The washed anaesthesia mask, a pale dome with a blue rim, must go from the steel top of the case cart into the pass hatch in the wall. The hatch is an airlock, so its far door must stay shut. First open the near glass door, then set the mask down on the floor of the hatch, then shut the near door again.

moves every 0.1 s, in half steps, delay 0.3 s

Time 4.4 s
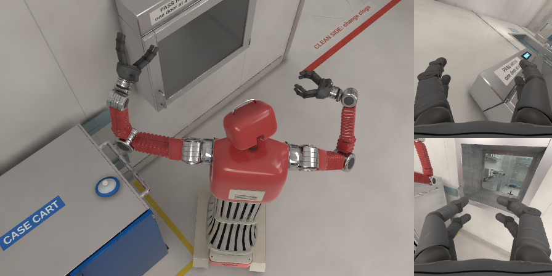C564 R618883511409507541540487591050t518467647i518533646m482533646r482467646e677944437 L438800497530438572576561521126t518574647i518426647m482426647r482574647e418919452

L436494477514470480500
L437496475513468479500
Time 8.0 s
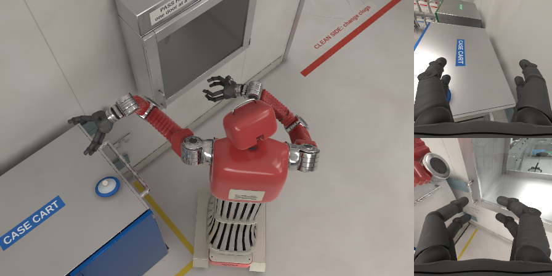C564 R507910518410533528532507594050t518467647i518533646m482533646r482467646e621942481 L383863424421546459447485583126t518574647i518426647m482426647r482574647e439906489

R407558491507498505500 L547578446513486467500e509470514
R411556491507496505500 L548578448513488467500e504472510
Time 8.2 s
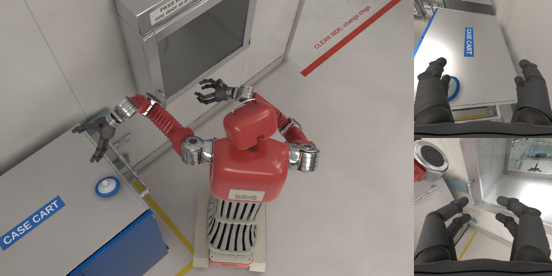C564 R497916517410532530533505594050t518467647i518533646m482533646r482467646e613945479 L388871418430557456440488579126t518574647i518426647m482426647r482574647e441903491

R418556491507496505500 L551578452514490471500
R424552491507496505500 L547572456512490475500
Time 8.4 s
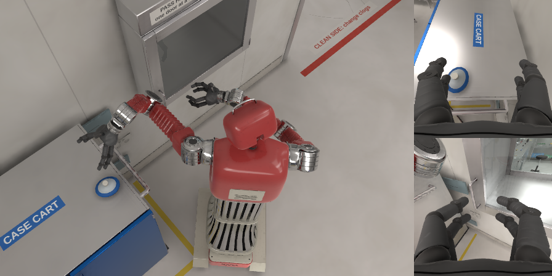C564 R487922516409530530532504595050t518467647i518533646m482533646r482467646e606947476 L393880412440567456435492576126t518574647i518426647m482426647r482574647e442900493

R436544492505496504500 L542560465509492478500
R454532497503496503500 L534542475506496485500
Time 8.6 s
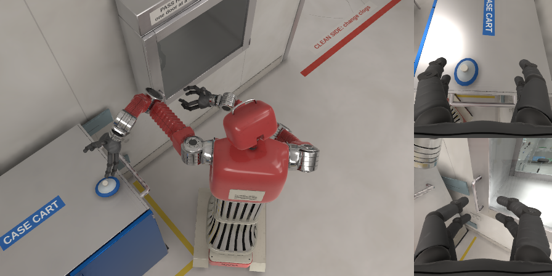C564 R478928515408528529531502595050t518467647i518533646m482533646r482467646e601949474 L399889407450575457432496573126t518574647i518426647m482426647r482574647e441898493

R477516499501498503500 L518520488503498493500
hold
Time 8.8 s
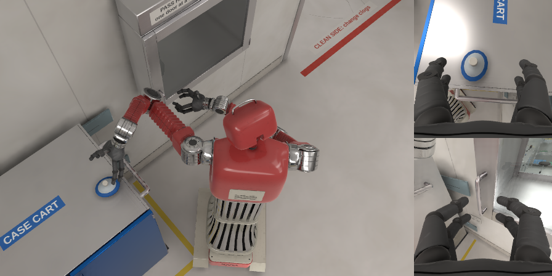C564 R470933514408526528529500596050t518467647i518533646m482533646r482467646e596949472 L403896404457581459429499571126t518574647i518426647m482426647r482574647e441897492

hold
hold
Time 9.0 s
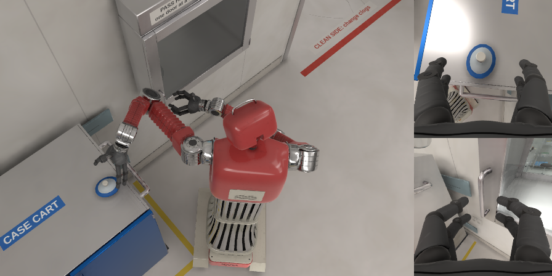C564 R467936515407525527528500596050t518467647i518533646m482533646r482467646e594949472 L406899402460582460429500570126t518574647i518426647m482426647r482574647e440897492

hold
hold
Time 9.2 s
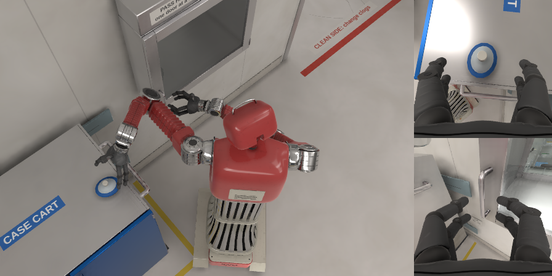C564 R467936514407525527528500596050t518467647i518533646m482533646r482467646e594949472 L406899402461583460429500570126t518574647i518426647m482426647r482574647e440897492

R501496498 L500496496
hold
R501496498
hold
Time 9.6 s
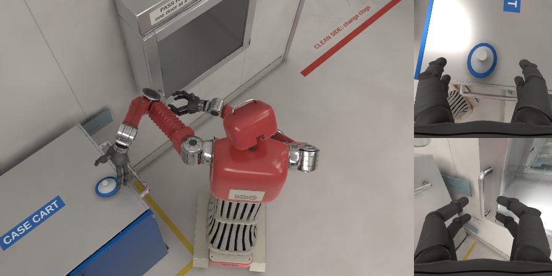C564 R467936514407525527528500596050t518467647i518533646m482533646r482467646e594949472 L406899402461582460429500570126t518574647i518426647m482426647r482574647e440897492

hold
Re504496506
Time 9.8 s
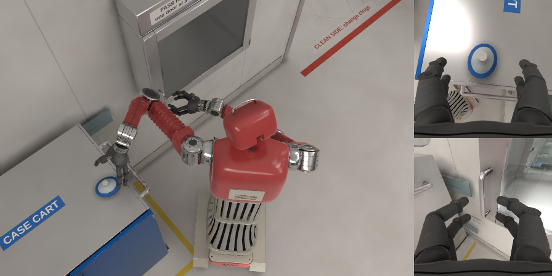C564 R467935514407525527528500596050t518467647i518533646m482533646r482467646e594949472 L406899402461582460429500570126t518574647i518426647m482426647r482574647e440897492

Re515484521
Re522472537
R500496500e524464542
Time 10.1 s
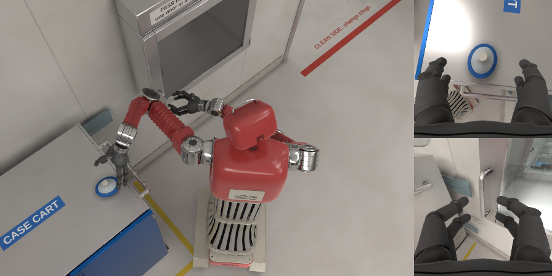C564 R467935514407525527528500596050t518467647i518533646m482533646r482467646e595949472 L406899402461582460429500570126t518574647i518426647m482426647r482574647e440897492

Re524460542
Re521460540
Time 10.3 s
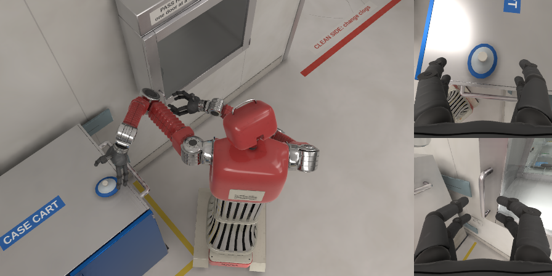C564 R467936514407525528528500596050t518467647i518533646m482533646r482467646e597946475 L406899402461582460429500570126t518574647i518426647m482426647r482574647e440897492

Rt500502499i500499500m500499500r500501500e516462534 Lt500499500i500502500m500502500r500498500
R491500501t500506499i500496500m500496500r500504500e502472522 L495508491t500495500i500505500m500505500r500495500
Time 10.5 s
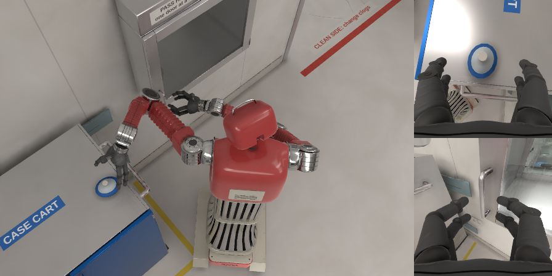C564 R467935514407525528529500596050t518467647i518533646m482533646r482467646e599942480 L406899402460582460429500570126t518574647i518426647m482426647r482574647e440897492

R480504503e484484507 L487520484t500492500i500508500m500508500r500492500
R469508503t500504500i500496500m500496500r500504500e472492500 L481534477t500492500i500505500m500505500r500495500
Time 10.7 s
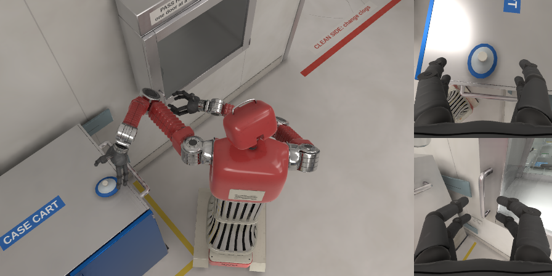C564 R467936514407525528529500596050t518467647i518533646m482533646r482467646e601938484 L406899402460582460429500570126t518574647i518426647m482426647r482574647e440897492

R467508506502500501500t500504500i500496500m500496500r500504500 L476540473t500497500i500504500m500504500r500496500
R469506507t500504500i500496500m500496500r500504500 L476544473t500499500i500504500m500504500r500496500
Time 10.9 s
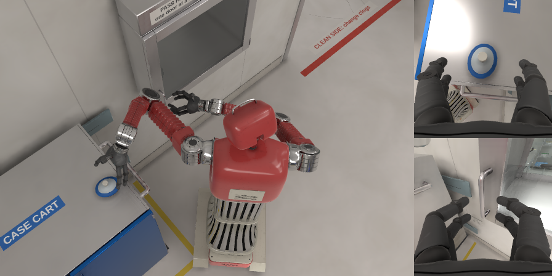C564 R466936515407525528529501596045t518470646i518531646m482531646r482469646e599936485 L405900401460582460429500570125t518571647i518430647m482430647r482570647e439897491

R471506508t500504500i500496500m500496500r500504500 L478542474t500499500
R472504506t500504500i500496500m500496500r500504500 L483536478t500497500
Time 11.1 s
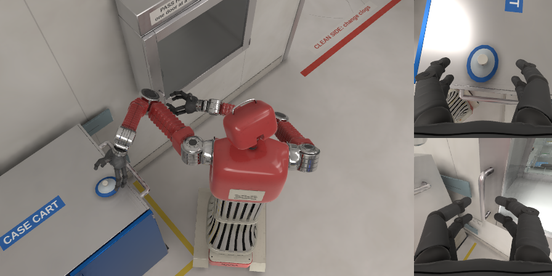C564 R463937515407525527528500596040t518473646i518529646m482529646r482471646e596935484 L403904398461583460429500570116t518565647i518434647m482434647r482566647e439898491

R476504506t500504500i500496500m500496500r500504500 L485528483t500496501i500507501m500507501r500493501e496512494
R481502503t500504500i500496500m500496500r500504500 L490520487t500501500i500500499m500500499r500500499
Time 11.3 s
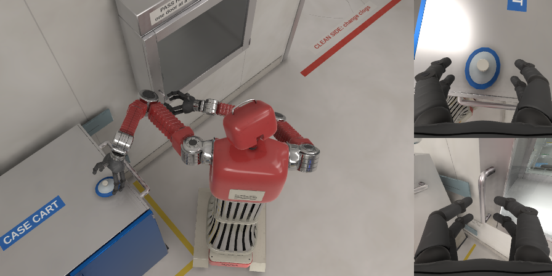C564 R459938516407524528528500596035t518475646i518527646m482527646r482473646e593935484 L400909396461583460429500570114t518566647i518436647m482436647r482564647e438899490

R486500503t500504500i500496500m500496500r500504500 L493514491t500499500i500502500m500502500r500498500
R489500500t500504500i500496500m500496500r500504500 L496506494t500500499i500497499m500497499r500503499
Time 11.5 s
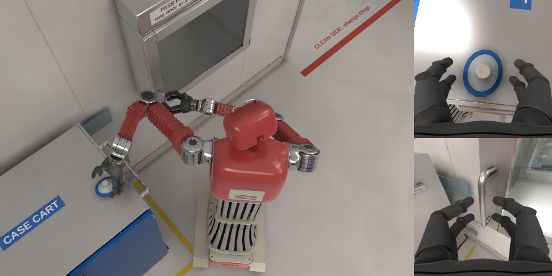C564 R456939517407524528528500596031t518478646i518524646m482524646r482476646e591934484 L398913394461583460429500570110t518563647i518437647m482437647r482563647e438900489

R493500502t500504500i500496500m500496500r500504500
R496500500t500504500i500496500m500496500r500504500 L501498498
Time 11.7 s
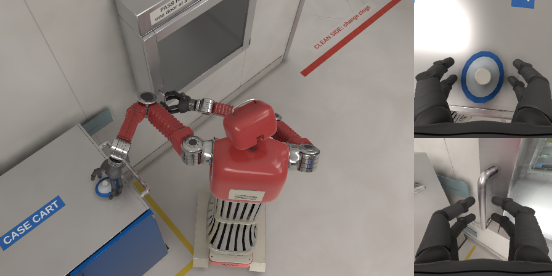C564 R455939518407524528528500596026t518480646i518522646m482522646r482478646e589933484 L397915393461583460429500570107t518563647i518440647m482440647r482560647e437900489

Rt500504500i500496500m500496500r500504500
R498498499t500504500i500496500m500496500r500504500 Li500499500m500499500r500501500
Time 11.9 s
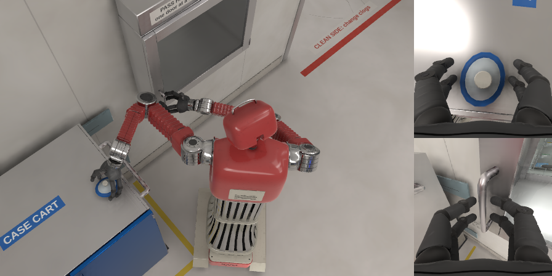C564 R454939518407524528528500596021t518483646i518520646m482520646r482480646e588933483 L397916392460582460429500570107t518562647i518439647m482439647r482561647e437900489

Rt500504500i500496500m500496500r500504500
Rt500504500i500496500m500496500r500504500
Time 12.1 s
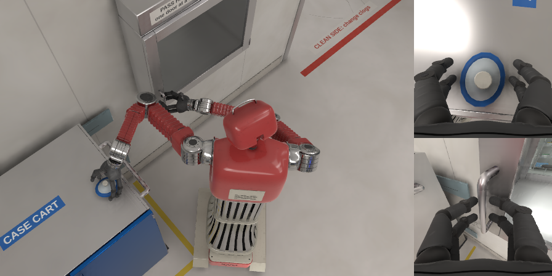C564 R453940518407524528528500596017t518485646i518518646m482518646r482482646e588933483 L397916392460582460429500570109t518562646i518438646m482438646r482562646e437900489

Rt500504500i500496500m500496500r500504500
Rt500504500i500496500m500496500r500504500
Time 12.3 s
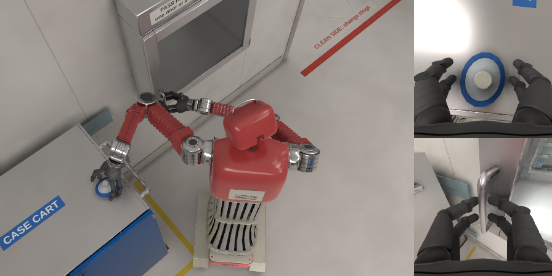C564 R453940518407524528528500596012t518487646i518516646m482516646r482485646e587933483 L397916392460582460429500570109t518562646i518438646m482438646r482562646e437900489

Rt500504500i500496500m500496500r500504500
Rt500504500i500496500m500496500r500504500
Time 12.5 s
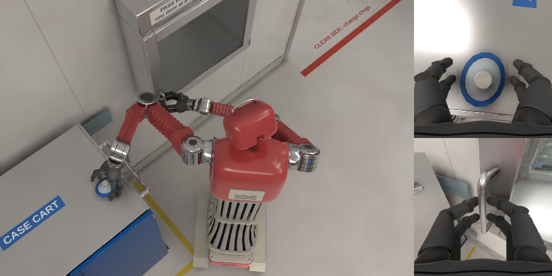C564 R453940518407524528528500596007t518490646i518513646m482513646r482487646e587933483 L397916392460582460429500570109t518563646i518437646m482437646r482563646e437900489

R501498498i500496500m500496500r500504500 Lt500498500i500502500m500502500r500498500
R509498488500498500500i500496500m500496500r500504500 Lt500495500i500505500m500505500r500495500
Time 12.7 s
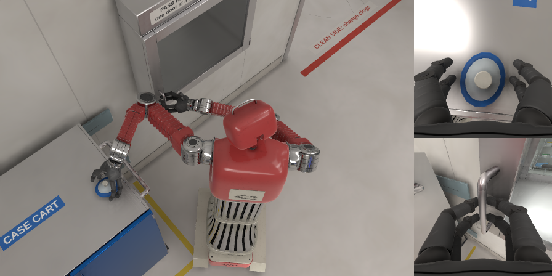C564 R453940518407524528528500596003t518492646i518511646m482511646r482489646e587933483 L397916392460582460429500570109t518563646i518437646m482437646r482563646e437900489

R522496477500494500500t500501500i500495500m500496500r500504500 Lt500491500i500509500m500509500r500491500
R538498463500490500500t500505498i500493497m500493497r500506497 Lt500489500i500511500m500511500r500489500
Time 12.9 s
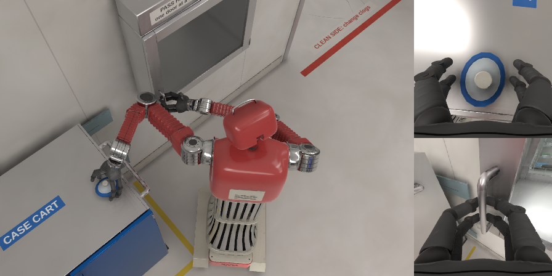C564 R453940518407524528528500596000t518494646i518509646m482509646r482491646e587933483 L397916392460582460429500570109t518563646i518437646m482437646r482563646e437900489

R553498452500486500500t500509496i500488494m500482491r500511494e565500521 Li500512500m500512500r500488500
R571496434500482500500t500513493i500476486m500470484r500520489 Lt500494500i500506500m500506500r500494500
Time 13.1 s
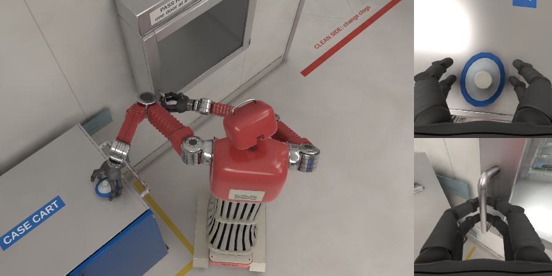C564 R454940517407524527527500596000t518494647i518508647m482510648r482492647e590933484 L397916392461582460429500570104t518559646i518440646m482440646r482560646e437900489

R585496426500480500500t500520487i500466478m500461476r500531480 Lt500496500i500506500m500499500r500494500
R587498431498478499500t500522485i500466476m500470479r500530479 Lt500495500i500504500m500498500r500499500
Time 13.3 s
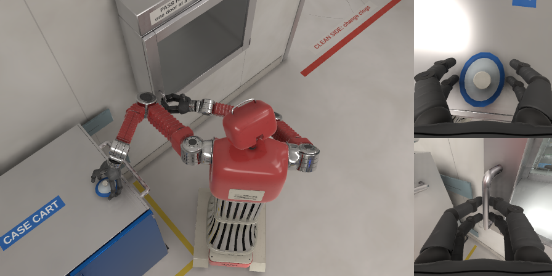C564 R458940514406524523524500597000t518496646i518511649m482517650r482493646e596934486 L396916393461582459429500570090t518552646i518447646m482447646r482553646e437900489

R586500435498480499500t500522486i500466477m500469479r500531479 Lt500501501i500510500m500510500r500490500
R591498437500480500500e598474513 Lt500493500i500522498m500526498r500477498
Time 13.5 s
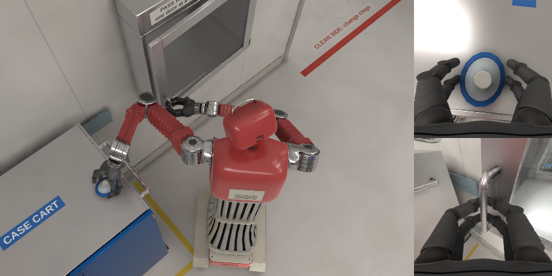C564 R466939506404524517517500598000t518497645i518507646m482504645r482496645e606934487 L397916392461582460429500570082t518549646i518451646m482449646r482551646e437900489

R595496439500480500500e600462514 Lt500482499i500534493m500540494r500463494
R597496444500482500500r500531479e599456511 Lt500478498i500533492m500543492r500459492
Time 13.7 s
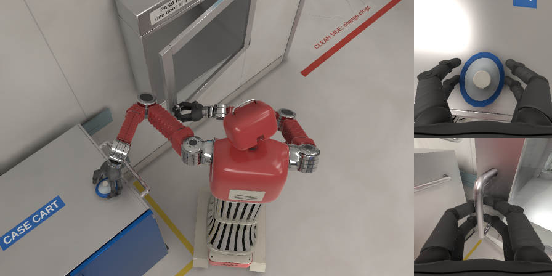C564 R475939499403524510510500600000t518498645i518507646m482504645r482496645e616933488 L397916392461582460429500570077t518547646i518454646m482447646r482549646e437900489

R600500447500484500500m500471480e601452506 Lt500507500i500484502m500504500r500497500
R602498450500484500500e600440503 L500486500t500513500i500474503m500501500
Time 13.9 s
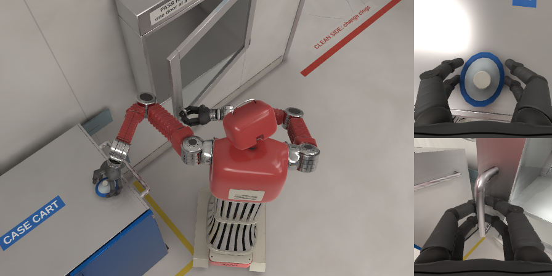C564 R485939492403524503503500600000t518498645i518507646m482505645r482495645e626930489 L397916392461582460429500570063t518545647i518466646m482451646r482548646e437900489

R603496452500484500500 L500472500t500516500i500469502r500496500
R606496456498486499500 L500456511501500498500t500504500i500487500
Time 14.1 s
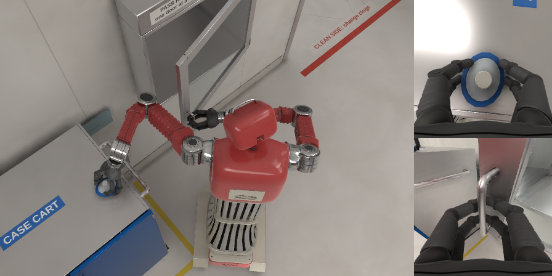C564 R495940486403524498498500600000t518498645i518507646m482503644r482496645e637926490 L397916392460582459429500570037t518530646i518478643m482456647r482548646e437901489

R609498459498486499500 L501448524499502497500i500499500r500496500
R606498465500488500500 L501452541498502495500i500504500r500495500
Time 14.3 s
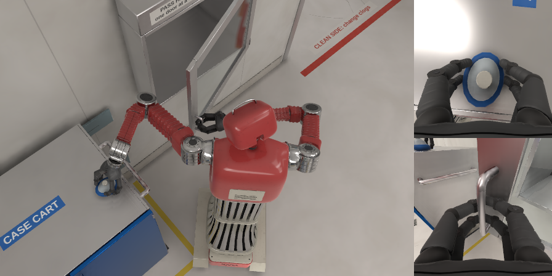C564 R505940481403524493492500600000t518498645i518507646m482503644r482495645e647920489 L397914392461582459429500570068t518543646i518460647m482454646r482547646e436900488

R609498470500488500500 L501462552496502494500t500499500m500503500
R610496472500490500500 L502472548
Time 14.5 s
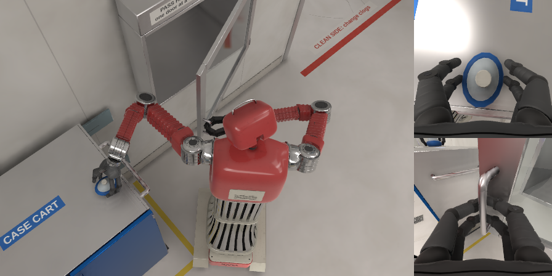C564 R517940476404524488488500599000t518498645i518507646m482504644r482495645e657910488 L397909394461583459429501570079t518546646i518451646m482454646r482547646e436898489

R610496477500490500500 L502480538497502497500m500504500r500495500
R611498479500492500500e544390464 L502486518e507510503
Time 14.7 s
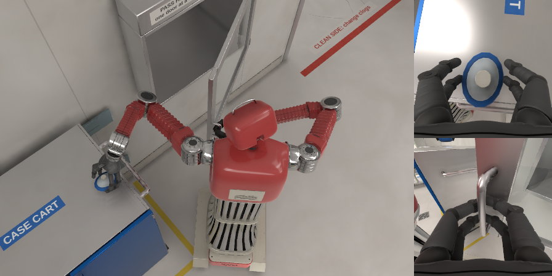C564 R528940473404524485484500599000t518498645i518507646m482504645r482494645e664897487 L397905399462583459429503571076t518545647i518454647m482453646r482546646e439899491

R609498485501492498500e550418449 L500494504m500505500r500494500e501506498
R597498489e556448440
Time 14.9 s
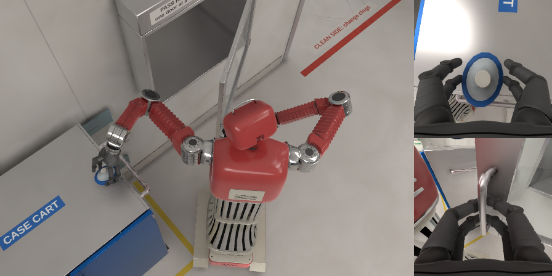C564 R540940470405524482481500598000t518498645i518507646m482504645r482494645e670884484 L397902404463583458430505571074t518545647i518455646m482453646r482546646e442900493

R589498492498494499500e561476432
R586498495e573506413 Lm500506500
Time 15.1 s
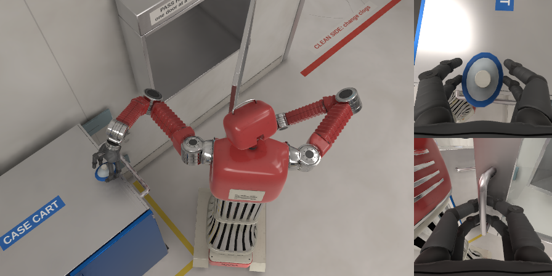C564 R551940468405524480479500598000t518498645i518507646m482504645r482494645e676876478 L398901406464583457430506571074t518545647i518455646m482453646r482546646e442901493

R593498498500496500500e579524392 Lr500494500
R599500500e576528379 Lm500507500
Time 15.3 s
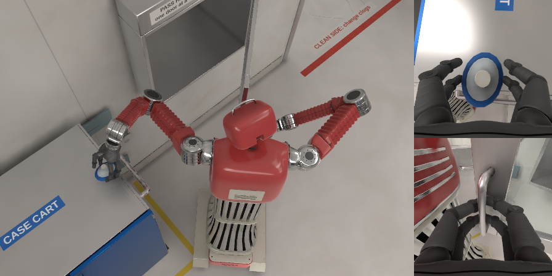C564 R561939467405524478478500597000t518498645i518507646m482504645r482494645e682873471 L398901406464583457430506571074t518545647i518455646m482453646r482546646e442900493

R608500504501498498500e563530374 Lr500493500
R611500507t500519488i500469480m500473482r500529481e553534372
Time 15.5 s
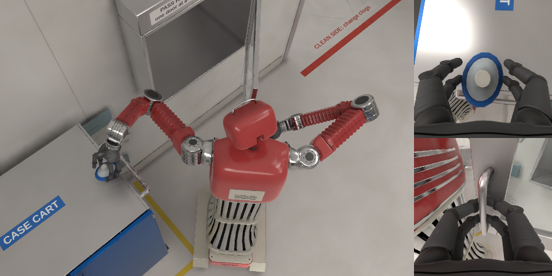C564 R570939467406523477476500597000t518498645i518507646m482504645r482494645e691875460 L397901406464583457430506571074t518545647i518455646m482453646r482546647e442900493

R611498514t500512492i500478487m500481488r500521487e537536384 Lm500507500
R612500516500502500500t500505497i500487494m500491495r500511494e521538397 L500498500m500508500
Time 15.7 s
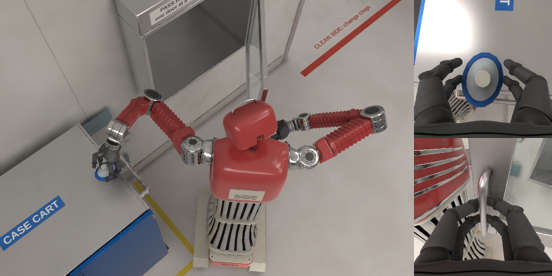C564 R581939467406523477476500597000t518498645i518507646m482504645r482494645e698879446 L398901405464583457430506571074t518545647i518455646m482454646r482546647e442901493

R612498523t500498500i500498499m500501500r500500499e514534415 Le502502501
R606498525500502500500t500498500i500499499m500502500r500500499e506520442 Lr500493500
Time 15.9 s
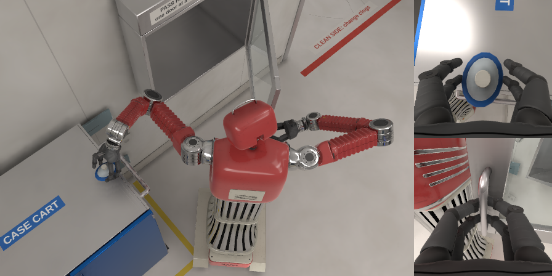C564 R593939468406524476476500597000t518498645i518507646m482504645r482494645e702883433 L398901406464583457430506571074t518545647i518455646m482454647r482546647e442901493

R603500528499504497500r500500499e502510462
R594498529500504500500e501506477 Lm500508500
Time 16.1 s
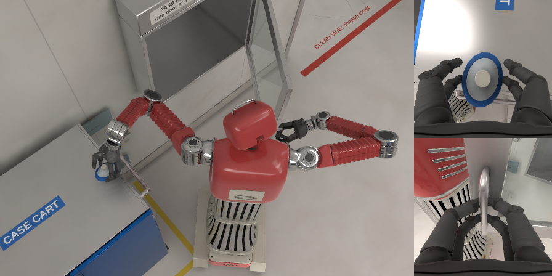C564 R604940470406524478477500597000t518496645i518507646m482505645r482494645e703886423 L398901406464583457430506571074t518545647i518455646m482454647r482546647e442901493

R585496529500504500500m500499499 Lr500492500
R573496527500504500500t500509495i500487493m500487493r500512494
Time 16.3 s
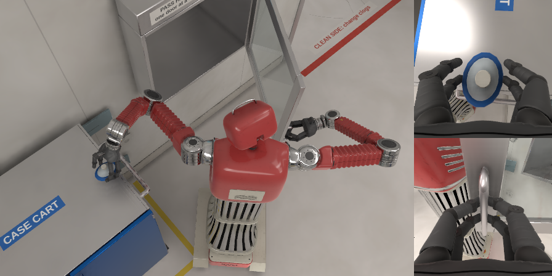C564 R616940472405524478478500598000t518494645i518508646m482507645r482493645e704888419 L398901406464583457430506571074t518545647i518455646m482454647r482546647e442901493

R567496526500506500500t500518490i500475484m500475485r500524485 Lm500508500
R556498522t500494501i500504501m500507502r500494502
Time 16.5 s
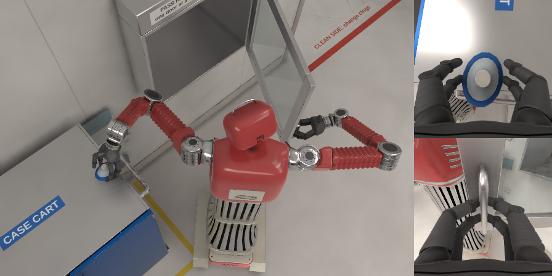C564 R626940475405524480480500598000t518494645i518508646m482508645r482493645e704888417 L397901406464583457430506571074t518545647i518455646m482455647r482546647e442901493

R548498521500504500500t500496502i500502502m500505503r500496503
R538498517500504500500t500496502i500503503r500496503
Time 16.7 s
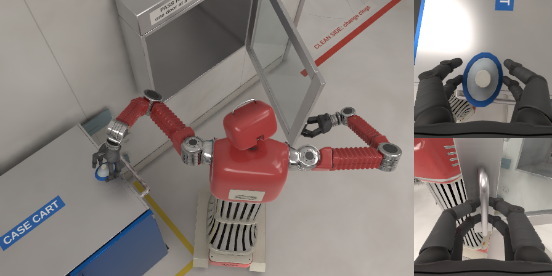C564 R633939478405524482481500598000t518495644i518507645m482506644r482494644e704888417 L398901406464583457430506571074t518545647i518455646m482455647r482545647e442901492

R531498514t500498501i500501501
R524498510500502500500t500501500i500498500m500498500r500502500
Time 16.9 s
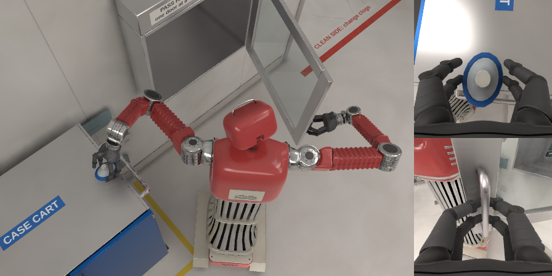C564 R639940481404524483483500599000t518494645i518507645m482507644r482493644e704888418 L398901406464583457430506571074t518545647i518455646m482455647r482545647e442901492

R515498506t500502500i500497500m500497500r500503500 Lr500492500
Ri500497500m500497500r500504500
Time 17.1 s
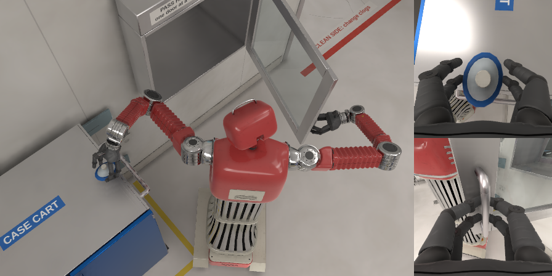C564 R643940483404524485484500599002t518492646i518509647m482510646r482490647e704888419 L398901406464583457430506571074t518545647i518455646m482455647r482545647e442901492

Rt500502501i500497500m500497500
Rt500501499i500494498m500496498r500505498
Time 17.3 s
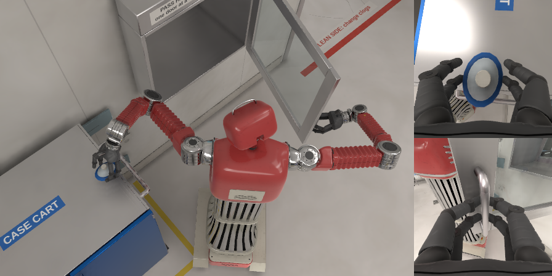C564 R645940484404524485485500599001t518492646i518508647m482510646r482491647e704888419 L398901406464583457430506571074t518545647i518455646m482455647r482545647e442901492

Rt500512494i500480489m500481490r500519490
Rt500521487i500468479m500469480r500531479
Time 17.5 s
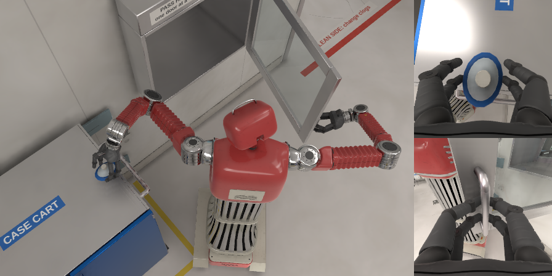C564 R646940484404524485485500599000t518493647i518507647m482508647r482493647e704888419 L398901406464583457430506571074t518545647i518455646m482455647r482545647e442901493

Rt500516491i500477486m500477487r500523486 L502494507
Rt500508496i500487493m500488494r500512493 L504488527498502499500
Rt500500499i500498499m500498499r500502499 L507480552496504500500
